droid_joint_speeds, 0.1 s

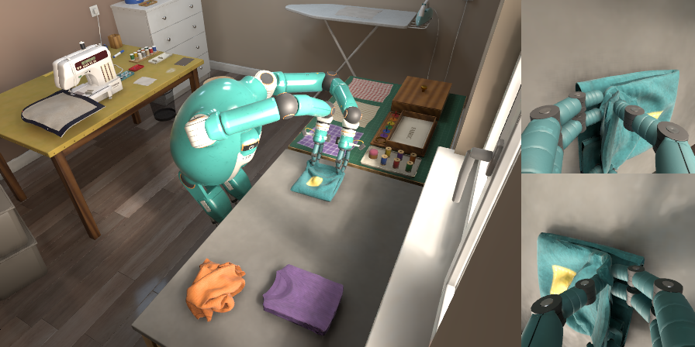R joints 141 -4 -112 63 -55 88 163, 390 119 49, 0 -47 -88, -17 87 -46, 3, tips 0 -10 144, 12 11 146, -12 9 146. L joints 86 68 -61 104 -80 65 -39, 508 121 49, 0 -47 -88, -1 -88 47, 10, tips 0 14 145, 12 -14 146, -12 -14 146. Torso joints 391. Base. Camera 899 -1134 1066, -42 66 -62, 86 50 -5

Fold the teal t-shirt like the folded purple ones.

[0.01, 0.03, 0.03, 0.01, 0.00, -0.05, -0.01, 0.84, 0.000, -0.027, 0.004, 0.000, 0.024, 0.001, 0.000, 0.025, 0.003, 0.04, 0.00, -0.02, 0.00, -0.03, 0.07, 0.04, 0.80, 0.000, 0.017, -0.002, 0.000, -0.010, -0.001, 0.000, -0.010, -0.001, 0.000, 0.000, 0.000, 0.00]
